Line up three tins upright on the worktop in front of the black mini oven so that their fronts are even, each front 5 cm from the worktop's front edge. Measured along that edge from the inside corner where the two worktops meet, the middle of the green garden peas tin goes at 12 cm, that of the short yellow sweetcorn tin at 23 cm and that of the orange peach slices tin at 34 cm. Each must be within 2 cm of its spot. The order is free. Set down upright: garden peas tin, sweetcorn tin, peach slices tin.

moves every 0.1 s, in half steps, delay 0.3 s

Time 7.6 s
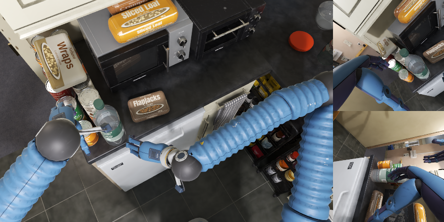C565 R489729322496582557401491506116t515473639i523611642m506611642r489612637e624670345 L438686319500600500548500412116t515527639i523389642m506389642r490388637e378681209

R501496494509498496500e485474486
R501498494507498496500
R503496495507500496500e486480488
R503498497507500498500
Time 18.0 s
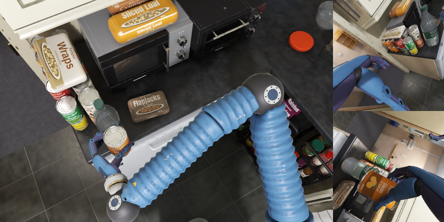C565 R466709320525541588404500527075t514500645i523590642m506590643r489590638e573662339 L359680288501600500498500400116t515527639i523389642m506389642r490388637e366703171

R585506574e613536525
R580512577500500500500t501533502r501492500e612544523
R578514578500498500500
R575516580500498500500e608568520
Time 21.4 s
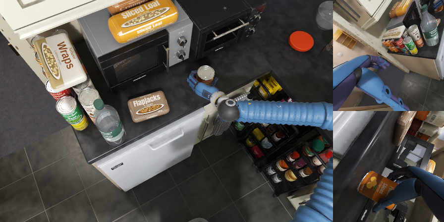C565 R547752407518541590402500520081t515496645i523591642m506591643r490591638e681718335 L359680288501600500498500400116t515527639i523389642m506389642r490388637e366704170

Rt500496499i500503500m500502499r500502500
Rt500495499i500502500
Rt500494499r500502499
R501490494t500496499
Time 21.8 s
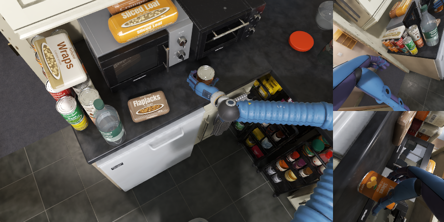C565 R547751406518541590402500520087t515493643i523594642m506595643r490595638e681718335 L359680288501600500498500400116t515527639i523389642m506389642r490388637e366704170

R500478490
R499460479t500498498
R495438468t500499498
R486426455e486468505
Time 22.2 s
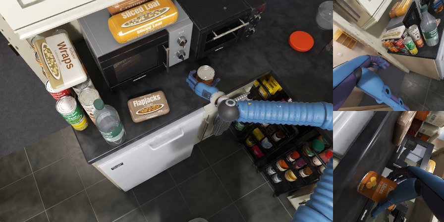C565 R547751406518541590402500520094t515487643i523596642m506596642r490597637e681718335 L359680288501600500498500400116t515527639i523389642m506389642r490388637e366704170

R473424442e472456512
R459430431
R445446423498502500500
R437460421498504500500
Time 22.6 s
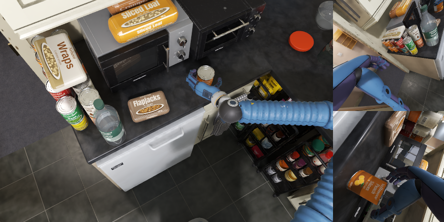C565 R545740400518541590402500519095t515487641i523596642m506596642r490597637e680714335 L360680288501600500498500400116t515527639i523389642m506389642r490388637e366704170

R435466421e415448537
R435466419500504502500
R436464417500504502500
R433468418498504500500e396448531
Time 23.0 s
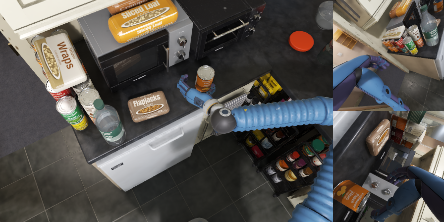C565 R534728384519541589402500521095t515487641i523596642m506596642r490597637e669704341 L359680288501600500498500400116t515527639i523389642m506389642r490388637e366704170

R433466420e394440522
R435466421498502500500e391442515
R437466419498504501500e390446511
R435468419e386450505
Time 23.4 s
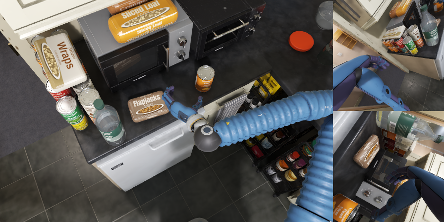C565 R519722367521542588403500523095t515487641i523596642m506596642r490597637e649692347 L359680288501600500498500400116t515527639i523389642m506389642r490388637e366704170

R435466421500502500500e385454501
R432468422500502500500e382454494
R430472423e378456487
R428478425500502500500e378462485
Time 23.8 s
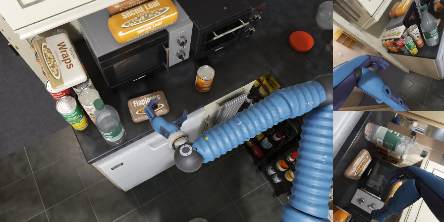C565 R504715350523543587403500525095t515487641i523596642m506596642r490597637e626680350 L359680288501600500498500400116t515527639i523389642m506389642r490388637e366704170

R425480426500502502500e378466479
R420486431500502502500e377474474
R417490435e377484472
R415496436500500500500e385464456
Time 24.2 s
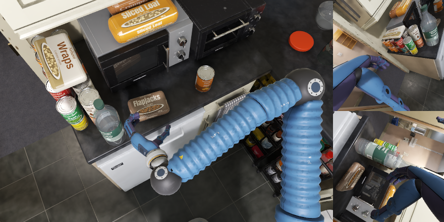C565 R488710334524543587404500527095t515487641i523596642m506596642r490597637e601670347 L359680288501600500498500400116t515527639i523389642m506389642r490388637e366704170

R414500440e393450441
R410502445500500500500e394468446
R406508453e393498458
R403512466e396514463
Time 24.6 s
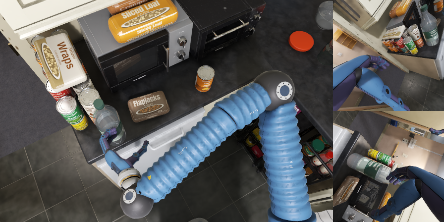C565 R469709320525544586404500528095t515487641i523596642m506596642r490597637e577663340 L359681288501600500498500400116t515527639i523389642m506389642r490388637e366704170

R400514480e402520464
R400516498502500500500
R403518518504502501500
R409522536e426558492
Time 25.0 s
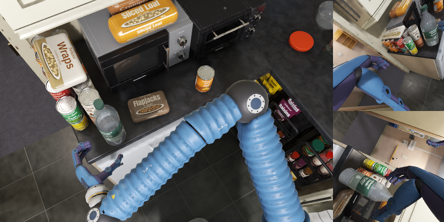C565 R449711310526544586404500529095t515487641i523596642m506596642r490597637e555659330 L359680287501600500498500400116t515527639i523389642m506389642r490388637e366703170

R414524551504500501500e431600520
R420526567504500501500e440614529
R426526575504502499500e447610522
R433524574e453584507
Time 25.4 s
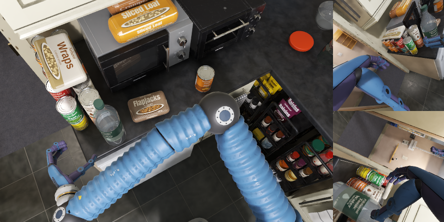C565 R427715313528543586405500530095t515487641i523596642m506596642r490597637e538666325 L359680287501600500498500400116t515527639i523389642m506389642r490388637e366703171

R438520569504500501500e458576502
R451514556504500501500e463572501
R467512542504500501500
R484504525
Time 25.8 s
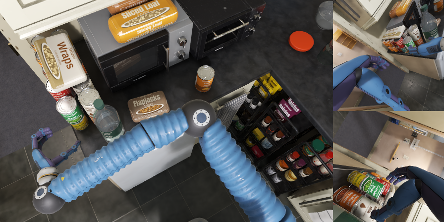C565 R410722328530541586405501532095t515487641i523596642m506596642r490597637e527686329 L359681288501600500498500400116t515527639i523389642m506389642r490388637e366703171

hold
hold
R504496499500500500500
hold
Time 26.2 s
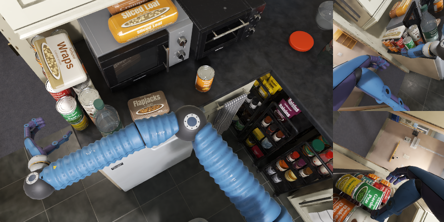C565 R401724337530539587406500533095t515487641i523596642m506596642r490597637e523695330 L359680288501600500498500400116t515527639i523389642m506389642r490388637e366703170

R503498505
R508502516
R515508532
R521514550
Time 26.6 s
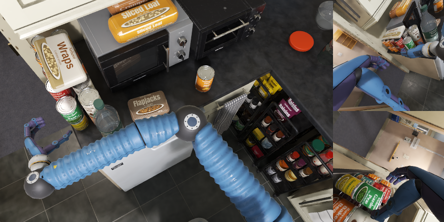C565 R401725337530539587406500533095t515487641i523596642m506596642r490597637e523695330 L359680288501600500498500400116t515527639i523389642m506389642r490388637e366703170

R525518559e519550531
R526518562e521554534
R522516553500500498500e515540522
R517504539e511520513
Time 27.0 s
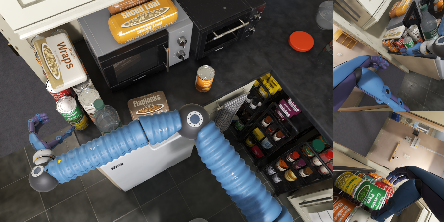C565 R404727344530539587406500533095t515487641i523596642m506596642r490597637e526697333 L359680288501600500498500400116t515527639i523389642m506389642r490388637e366703170

R512500528e507508506
R511506523e501512504
R508500516
hold
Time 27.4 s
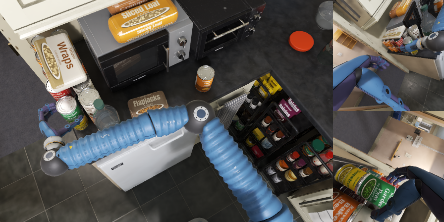C565 R408730355531539587406501533095t515487641i523596642m506596642r490597637e532704339 L359680288501600500498500400116t515527639i523389642m506389642r490388637e366703171

hold
hold
R505494497
hold
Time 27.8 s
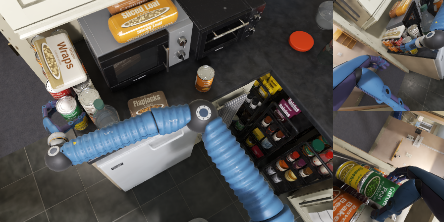C565 R409732359531539587406501533095t515487641i523596642m506596642r490597637e534705341 L359681288501600500498500400116t515527639i523389642m506389642r490388637e366704171

hold
R504496501
hold
hold
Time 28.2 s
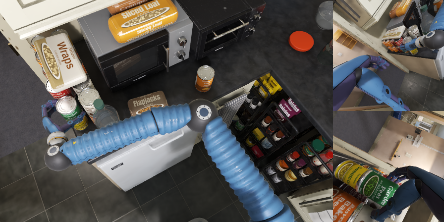C565 R409732359531539587406501533095t515487641i523596642m506596642r490597637e534705341 L359680288501600500498500400116t515527639i523389642m506389642r490388637e366703170

hold
Rt500502503i500497500m500496500r500496500
Rt500506501i500495500m500495500r500495500
Rm500495500r500495500
Rt500504498i500495500m500495500r500495500
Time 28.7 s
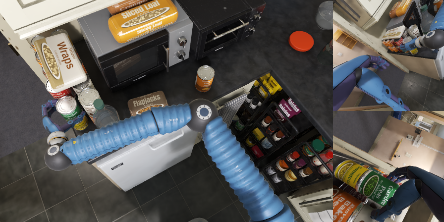C565 R409732359531539587406501533095t515486641i523596642m506596642r490597637e534705341 L359680288501600500498500400116t515527639i523389642m506389642r490388637e366703171

Rt500499499i500495500m500495500r500495500
Rt500499499i500495500m500495500r500495500
Rt500503499i500501500m500495500r500495500
Rt500508502i499496500m500498500r500496500
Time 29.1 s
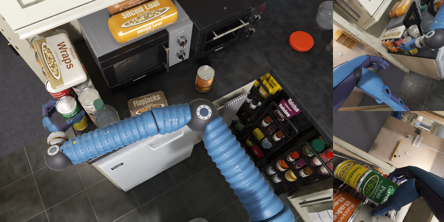C565 R409732359531539587406501533085t514489644i523589642m506589642r490590637e534705341 L359680288501600500498500400116t515527639i523389642m506389642r490388637e366703171

Rt501525505i499487499m500495499
Rt501542506i499477497m500490498r500495500
R503490497t501544504i499475496m500487497r500493499
R501480494i498474495m500485497r500492499
R496466481i498473495r500491499
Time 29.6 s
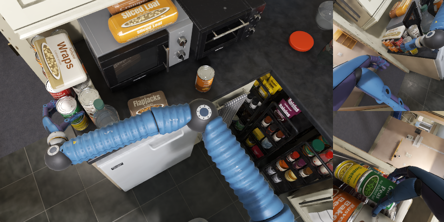C565 R409732359531539587406501533080t515493643i523587643m506587642r490587637e534705341 L359680288501600500498500400116t515527639i523389642m506389642r490388637e366703171

R489458458
R483454440t500536501
R481456434
R484462445e461482466
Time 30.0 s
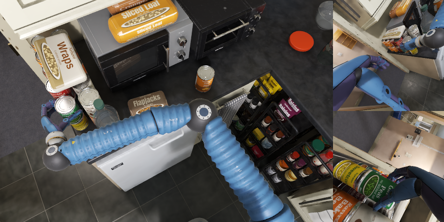C565 R409729357531539587406501533072t515500646i523587642m506587642r490587638e533703340 L359680288501600500498500400116t515527639i523389642m506389642r490388637e366703171

R491474461
R497482479
hold
Rt499536501
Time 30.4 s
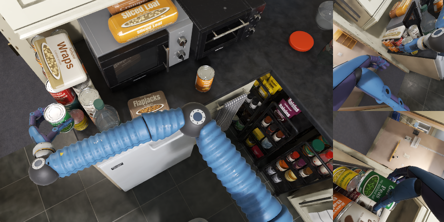C565 R404721345531539587406501533073t515499645i523587642m506587642r490587638e527699334 L359680287501600500498500400116t515527639i523389642m506389642r490388637e366703171

hold
hold
R513492487
R525490471
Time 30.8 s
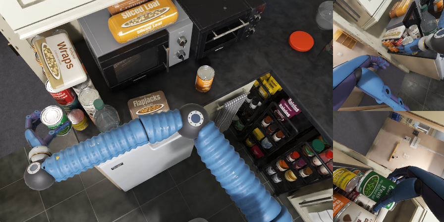C565 R403719342531539587406501533075t515497644i523587642m506587642r490587638e525698333 L359680288501600500498500400116t515527639i523389642m506389642r490388637e366703171

R543486451502498500500
R558482432e515486506
R569478420500498500500e519474505
R575476417498498500500e522448495
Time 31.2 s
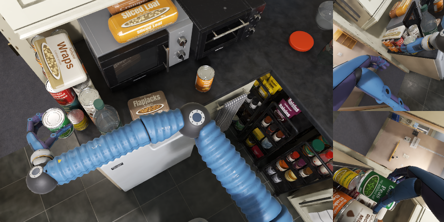C565 R407718338530539587406501533076t514496644i523587642m506587642r490587638e526697333 L359680288501600500498500400116t515527639i523389642m506389642r490388637e366703171

R583478421498498500500e528440494
R589480429500498500500e536422488
R599478448e558394483
R609476465498500500500e573386478
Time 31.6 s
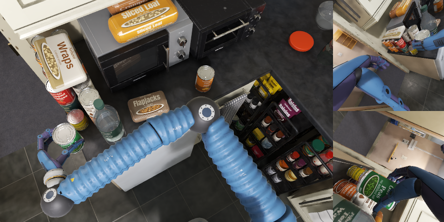C565 R421715322528539588405500530076t514496644i523587642m506587642r490587638e532690335 L359680288501600500498500400116t515527639i523389642m506389642r490388637e366703170

R613478490498500500500e582424499
R612480513t500538503i498474495m499486497r500492499e590444509
R609484534e602450512
R606484546e606470521
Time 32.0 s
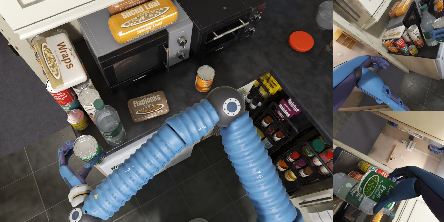C565 R442711312526538589404500528076t514496644i523587642m506587642r490587638e546669332 L359680288501600500498500400116t515527639i523389642m506389642r490388637e366703171

R602486553e607496534
R599488557498500500500e608510536
R597490560e611516533
R596490562500500500500e614522530
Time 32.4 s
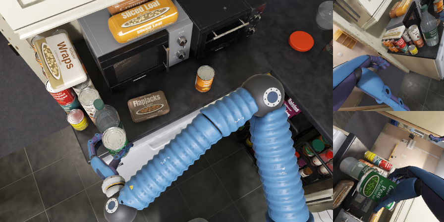C565 R464709319526538589404500528075t514497644i523587642m505587642r489587638e569658335 L359680288501600500498500400116t515527639i523389642m506389642r490388637e366703171

R594492564e617526526
R593494568500498500500e620534521
R590498571e623538517
R589500573500498500500e620560521
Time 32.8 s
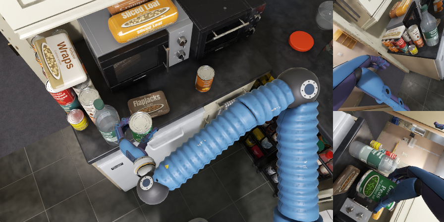C565 R485707333525539589404500527075t514497644i523587642m505587642r489587638e595661342 L359680288501600500498500400116t515527639i523389642m506389642r490388637e366704170

R587500572500498500500t500535502m500485497
R587502574500498500500
R585500574500496500500e621558492
R585500574500496500500e617560485
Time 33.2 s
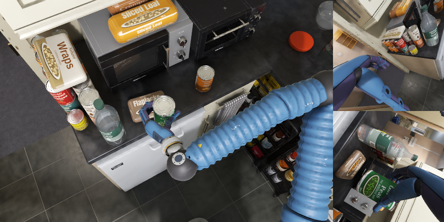C565 R504708348523539589403500525075t514497644i523587642m505587642r489587638e622670345 L359680288501600500498500400116t515527639i523389642m506389642r490388637e366703170

R587500574500496500500e616564479
R587502576500496500500e612562471
R587502576e604560468
R585500574500498502500e599560464
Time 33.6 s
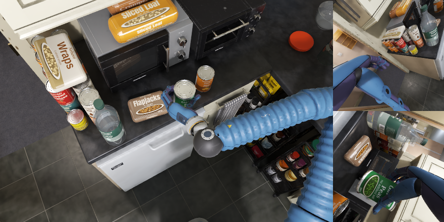C565 R521709364521539590403501522077t514495643i523587642m506587642r489587638e649683344 L359680288501600500498500400116t515527639i523389642m506389642r490388637e366704170

R585502574500496502500e592558458
R587502574502496500500
R587502574502496500500
R585500574500496500500
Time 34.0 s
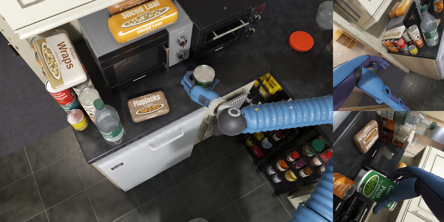C565 R539710381518539590402500520077t514495643i523587642m506587642r489587638e672696336 L359680288501600500498500400116t515527639i523389642m506389642r490388637e366704170

R585500576500496500500
R585502576500496500500e553540457
R585502574e549534458
R586500572500496500500e540532462
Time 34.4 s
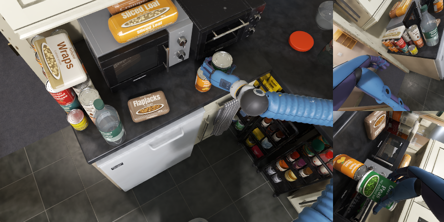C565 R558711397515539591401500517077t514495643i523587642m506587642r489587638e689708326 L360680288501600500498500400116t515527639i523389642m506389642r490388637e366704170

R583510573
R581520573502496500500
R572540567
R566556561t499536503i499474496m500486497r501492499
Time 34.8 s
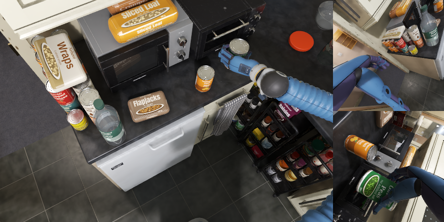C565 R576713414513539591401501514077t514495643i523587642m506587642r489587638e700717317 L360680288501600500498500400116t515527639i523389642m506389642r490388637e366704170

R552574550500498500500
R536588538
R521596524
R511590515
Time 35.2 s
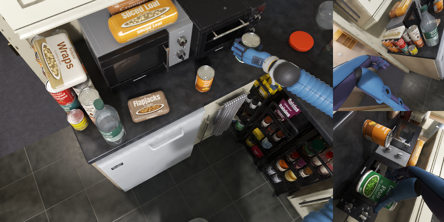C565 R591724428511539591401500512077t514495643i523587643m506587642r490587638e706724311 L360680288500600500498500400116t515527639i523389642m506389642r490388637e366704170

R504568507
R502546500
R500530498
R500520498t501535504r500492499
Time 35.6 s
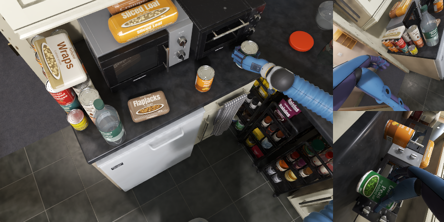C565 R595744434511539591401501511077t513495643i523587643m506587642r490587638e708729308 L360680288500600500498500400116t515527639i523389642m506389642r490388637e366704170

R500508498
R500498498
hold
hold
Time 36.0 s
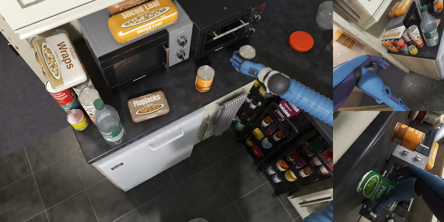C565 R595751434510539592401500511075t514497644i523587643m506587642r490587638e708730308 L360680288500600500498500400116t515527639i523389642m506389642r490388637e366704170

R500496498500500500500
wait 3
Rt501520502i499484498m500491498r500495499
Rt500503501i500497500m500498500r500499500
Rt500500501i500501500m500501500r500501500
Rt500501501
Rt500499498i500501500m500501500r500501500
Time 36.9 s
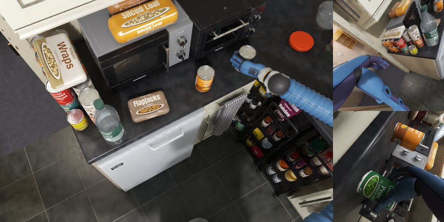C565 R595751434510539592401500511076t514497644i523587643m506587642r490587638e708730308 L360680288500600500498500400116t515527639i523389642m506389642r490388637e366704170

R500496498i500501500m500501500r500502500
Rt499495498i500504500m500504500r500504500
Rt499496498i500504500m500504500
Rt499494497
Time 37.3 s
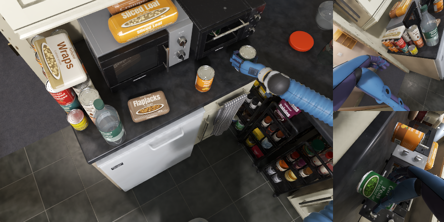C565 R595751434510539592401500511081t514493643i523589643m506589643r489589638e708730308 L360680288500600500498500400116t515527639i523389642m506389642r490388637e366704170

Rt500498500i500502500m500502500r500502500
Rt501500501i500502500m500503500r500505500
Rt501499501r500504500
Rt501498500
hold
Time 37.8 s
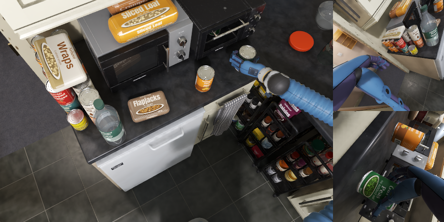C565 R595751434510539592401500511091t513487641i523594643m506593643r489593638e708730308 L360680288500600500498500400116t515527639i523389642m506389642r490388637e366704170

R501492496t501499500
R500480490t500498498
R498464481t500500498
R495442470
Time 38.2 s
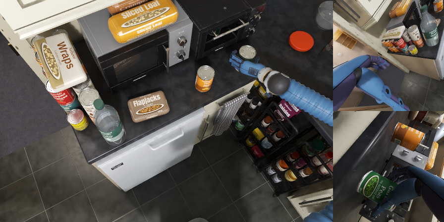C565 R595751434510539592401500511093t514487643i523595643m506596643r489596638e708730308 L360680288500600500498500400116t515527639i523389642m506389642r490388637e366704170

R486426457t500501500
R471424442
R453432431500502500500
R433452426498504500500
